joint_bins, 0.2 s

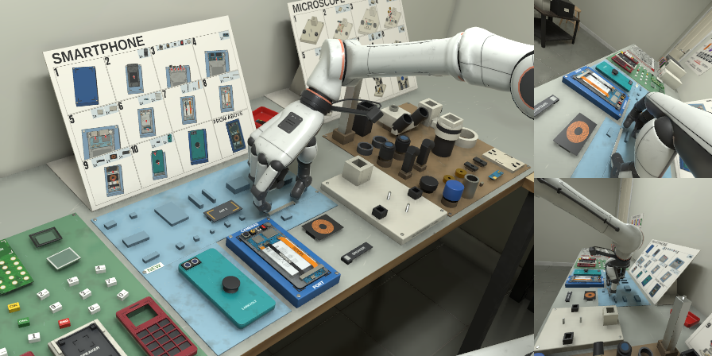R joints -19 30 85 14 86 -131, 558 313 20, -1 0 -100, -35 94 0, 38, tips 21 25 166, 21 107 167, 9 61 105, -14 57 94, -30 55 85. Torso joints 292. Base. Camera -299 764 740, 74 -36 -57, -36 -93 11

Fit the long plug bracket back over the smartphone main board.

128 128 129 129 127 127 69 128 128 128 128 128 128 128 128 128 128 128 128 128 128 128 128 128 128 128
